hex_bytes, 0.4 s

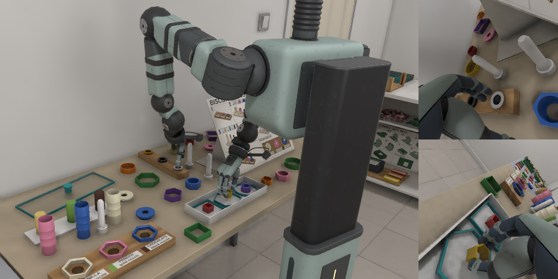R 97 642 1149, 0 100 -3, -65 -3 -76, 21, tips 13 22 104, 20 56 106, 6 56 105, -9 36 48. L -70 591 1259, 1 100 -1, -4 -1 -100, 66, tips 13 0 105, 20 -79 105, 5 -79 105, -8 -34 55. Base. Camera 681, 2 38 93, 100 -5 0

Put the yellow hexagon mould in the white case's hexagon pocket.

8037FB88A800800800EE48008008008008008008008008008008008008008008008008008002E9800800800800800800800800800800800800800800800
